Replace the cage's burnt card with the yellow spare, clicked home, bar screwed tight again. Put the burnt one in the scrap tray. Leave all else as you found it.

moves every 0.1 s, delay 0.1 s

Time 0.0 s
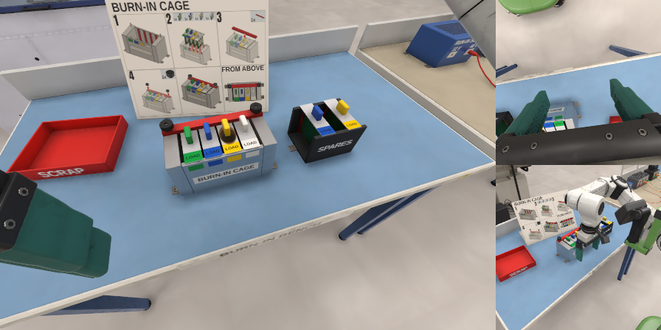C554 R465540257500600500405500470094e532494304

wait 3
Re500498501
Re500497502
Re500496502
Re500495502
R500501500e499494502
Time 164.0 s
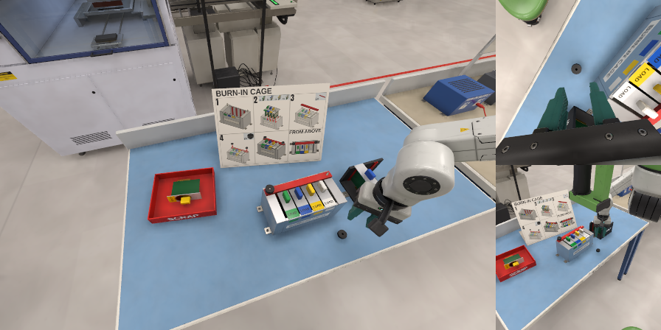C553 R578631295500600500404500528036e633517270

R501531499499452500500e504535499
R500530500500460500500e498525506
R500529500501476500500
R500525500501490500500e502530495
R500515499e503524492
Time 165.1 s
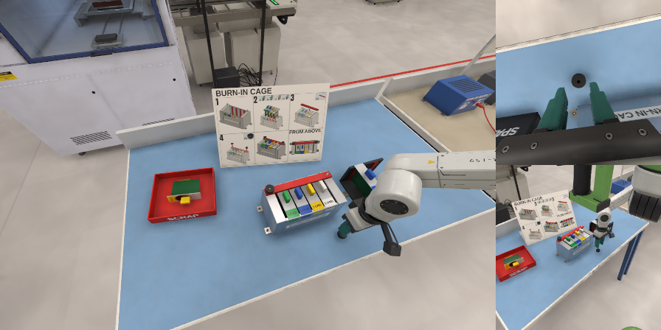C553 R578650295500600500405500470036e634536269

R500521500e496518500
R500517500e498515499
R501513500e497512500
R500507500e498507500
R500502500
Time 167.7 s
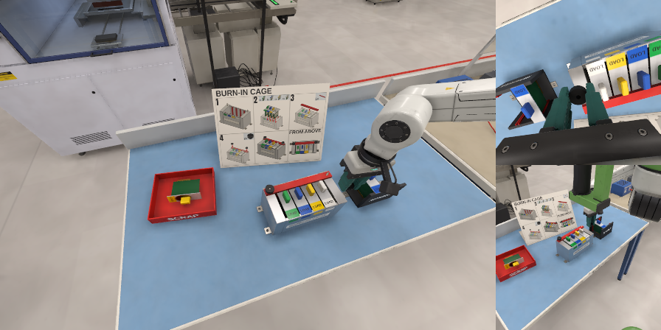C553 R569619322500600499401500487025e626519279

R488512540501504500500
R493518524501503500500
R497519510
R500514502
R500506500
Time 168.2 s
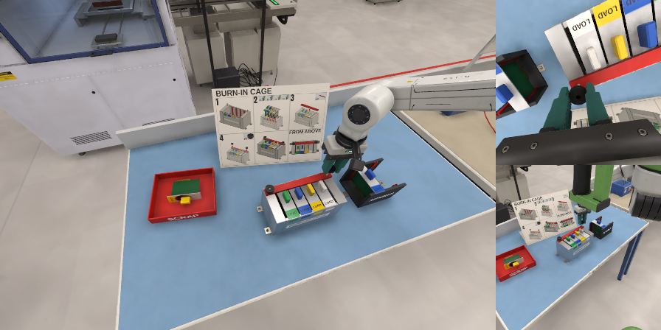C553 R566627334500600500400500491025e619527287

hold
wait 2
R500501500
R500503500
R500505500
R500505500
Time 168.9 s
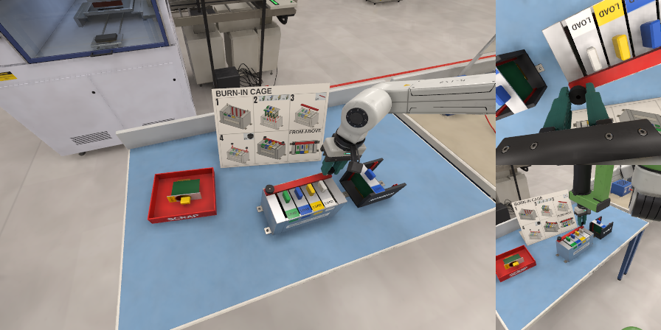C553 R566628334500600500400500491025e619528287

R500505499
R501505499
R500504500
R500502500
R500500499
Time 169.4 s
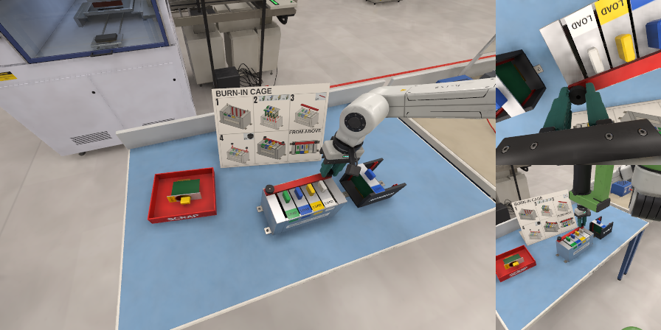C553 R566630334500600500400500491025e619530287

hold
R500500499
R500500499500513500500
R500500499500537500500
R500500500500554500500
R500500500500560500500
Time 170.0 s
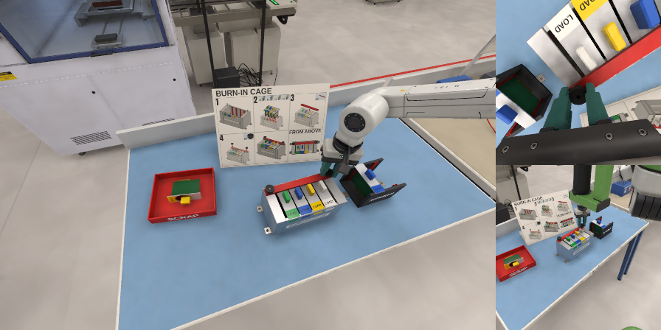C553 R566631334500600500407500536025e619529287

R500500500500561500500
R500500500500561500500
R500500500500560500500
R500500500500560500500
R500500500500561500500
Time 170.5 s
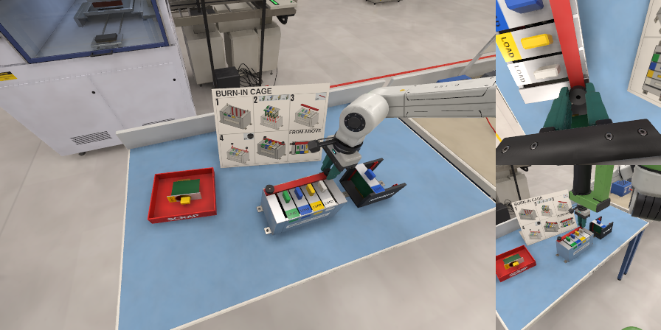C553 R566631334500600500491500600025e618528288

R500500500500561500500
R500500500500560500500
R500500500500560500500
R500500500500561500500
R500500500500561500500
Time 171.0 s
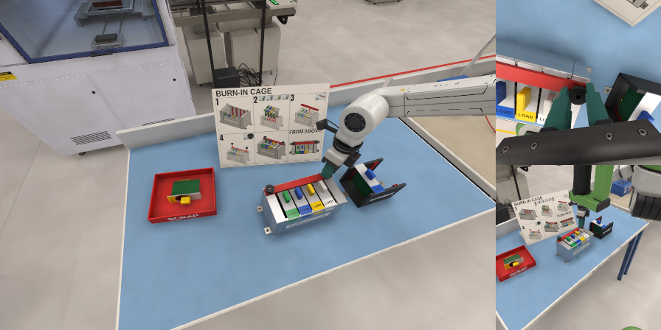C553 R566631334500600500586500551025e617527288

R500500500500560500500
R500500500500560500500
R500500500500561500500
R500500500500561500500
R500500500500560500500
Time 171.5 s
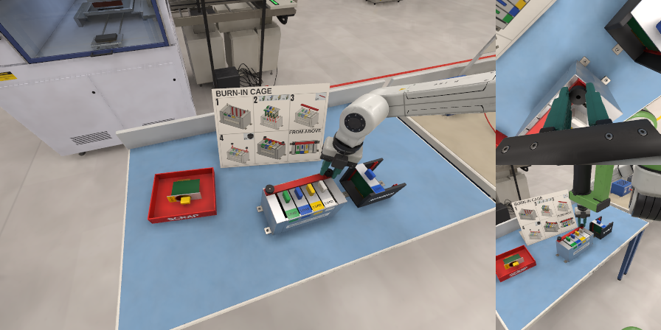C553 R566631334500600500584500445025e616524289

R500500500500560500500e499498501
R500500500500561500500
R500500500500561500500
R500500500500561500500
R500500500500560500500
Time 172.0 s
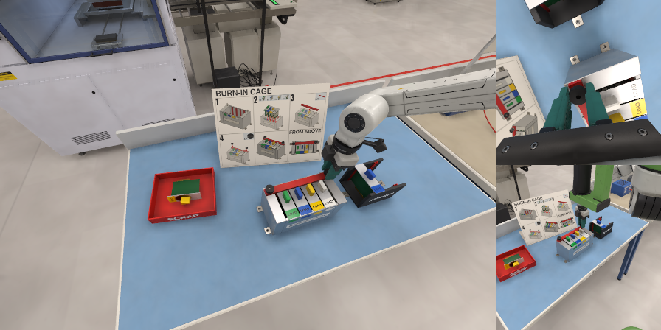C553 R566631334500600500487500401025e615522290

R500500500500547500500
R500500500500524500500
hold
hold
hold
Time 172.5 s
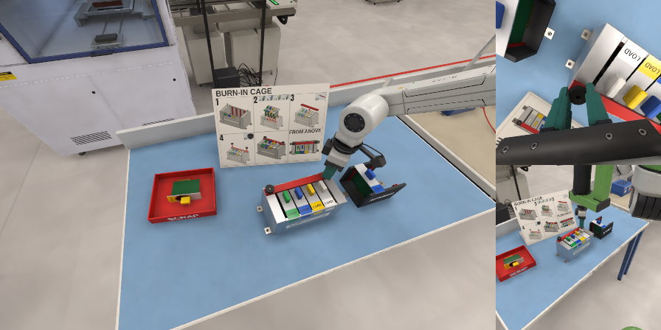C553 R566631334500600500447500415025e614521291

R500500500500500500510
hold
hold
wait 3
R500500499500486500500
R500500499500463500500
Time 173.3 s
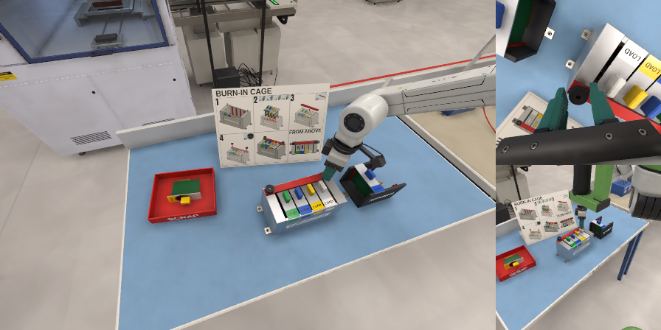C553 R566631334500600500449500414035e614521291

R500499499500446500500
R500499500500440500500
R500500500500440500500
R501500500500440500500
R500499500500439500500
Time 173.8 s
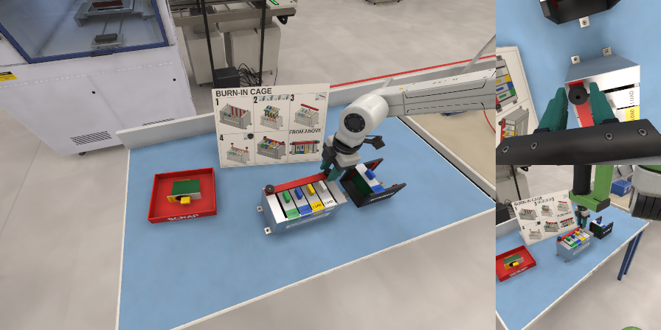C553 R566631334500600500545500410035e616524289

R500499500500439500500
R500500500500440500500
R500500500500440500500
R500500499500439500500
R500500499500439500500
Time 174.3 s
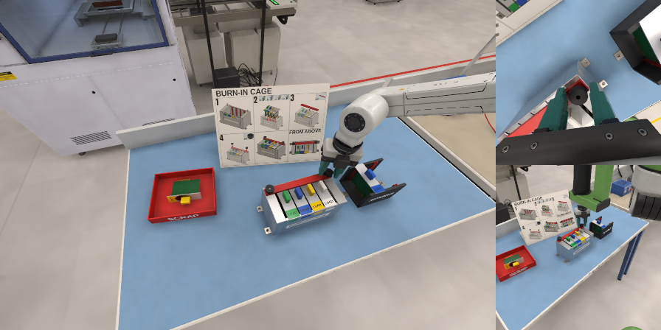C553 R566631334500600500600500501035e617526289

R500500500500440500500
R500499500500440500500
R500499500500440500500
R500499500500440500500
R500500500500439500500
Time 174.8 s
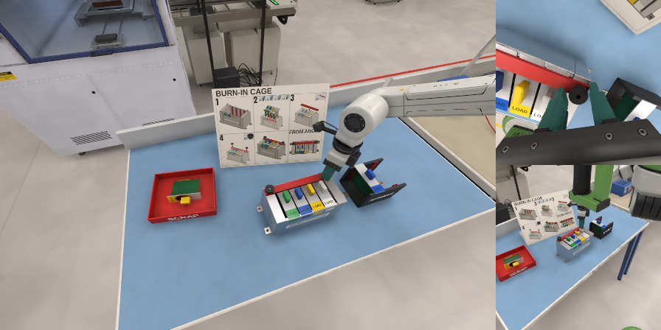C553 R566631334500600500543500590035e618528288

R500500499500439500500
R500500499499440500500
R500500500499440500500
R500500500500439500500
R500499500500439500500
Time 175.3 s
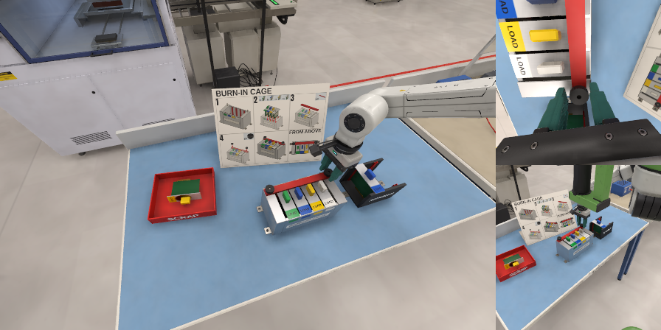C553 R566631334500600500447501585035e618529288

R500499500500440500500
R500499500500440500500
R500499500500453500500
R500500500500476500500
hold
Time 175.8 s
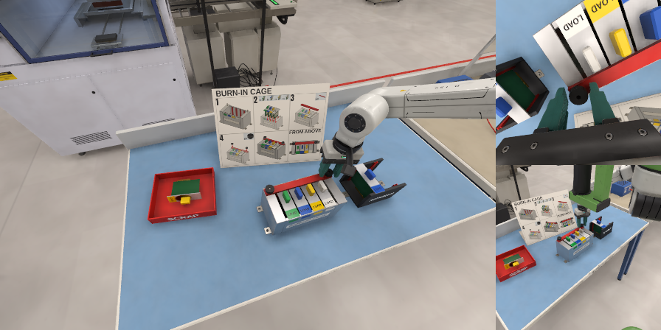C553 R566630334500600500400500497035e619529287

hold
hold
R500499500500501500485
hold
hold
